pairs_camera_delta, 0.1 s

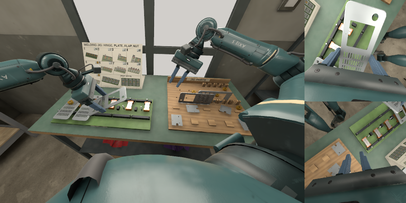R 102 -87 459, -39 75 52, -83 -54 15, 27. L -222 1 459, 34 53 78, 22 76 -61, 85. Base. Head -25 46. Camera 482, 0 -70 -72

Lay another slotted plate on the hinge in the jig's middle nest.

R: position x=+60 y=-1 z=+21 rotation rx=-2.5 ry=+13.6 rz=+3.9 | L: position x=-16 y=+1 z=+26 rotation rx=-9.4 ry=-18.0 rz=-13.9 grip=-11 | base forward=+0 left=+0 turn_left=+0.0
